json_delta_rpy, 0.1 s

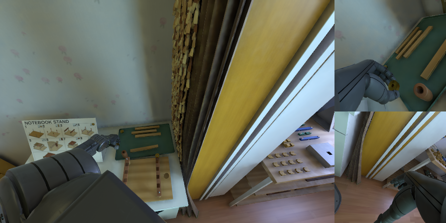R 222 -259 734, -9 -3 -100, 95 29 -10, 81, tips 13 -10 103, 18 89 104, 3 90 105, -11 90 102, -24 88 86. L 297 568 856, 0 0 -100, -85 -53 1, 17, tips 13 -24 105, 20 -54 106, 5 -53 105, -8 -35 47, -18 -35 43. Base. Head 35 45. Camera 117 49 1596, 58 41 -70, 58 -81 0

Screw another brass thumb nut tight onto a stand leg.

{"left": {"position": {"x": -5.8, "y": -24.1, "z": -1.5}, "rotation": {"roll": -0.1, "pitch": 0.1, "yaw": 2.2}, "grip": 0.03, "ring": {"ring_x": -0.9, "ring_y": -1.5, "ring_z": -0.1}}}
